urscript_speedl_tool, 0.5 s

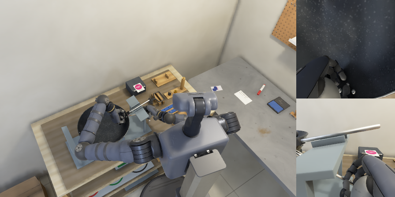R -20 1384 953, -70 71 3, -32 -35 88, 0, tips 18 42 105, 19 56 107, 7 45 63, -11 43 56, -22 42 51. L -121 1309 884, 75 54 39, 17 -72 67, 4, tips 17 -33 106, 18 -61 108, 6 -44 74, -10 -40 66, -22 -39 59. Base. Camera 1478, 1 78 62, 100 -2 0

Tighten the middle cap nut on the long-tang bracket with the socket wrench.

speedl(in_tool([0.000, 0.005, -0.001, -0.58, 0.00, -0.11]), a=5) # right
rq_move(255) # right
set_thumb([0.000, 0.000, 0.000]) # right
set_index([0.000, 0.000, 0.000]) # right
set_middle([0.000, 0.000, 0.000]) # right
set_ring([0.000, 0.000, 0.000]) # right
set_little([0.000, 0.000, 0.000]) # right
speedl(in_tool([0.000, 0.000, 0.004, 0.00, 0.00, 0.00]), a=5) # left
rq_move(243) # left
set_thumb([0.000, 0.000, 0.000]) # left
set_index([0.000, 0.000, 0.000]) # left
set_middle([0.000, 0.000, 0.000]) # left
set_ring([0.000, 0.000, 0.000]) # left
set_little([0.000, 0.000, 0.000]) # left
set_base([0.000, 0.000, 0.000])
